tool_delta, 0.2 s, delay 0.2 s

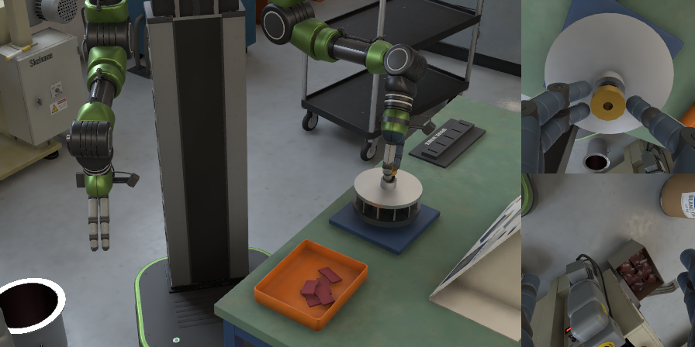R -343 1011 1299, 1 96 -27, 11 -27 -96, 126, tips 0 -75 146, 12 74 147, -12 74 147. L 287 936 1426, 0 100 1, -30 1 -95, 33, tips 0 26 145, 12 -24 146, -12 -24 146. Base. Camera 1084, 0 55 83, 100 0 0

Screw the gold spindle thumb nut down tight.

R500500500i500500500m500500500 L501501499499501466490t500493499i500506500m500505499 B500500500
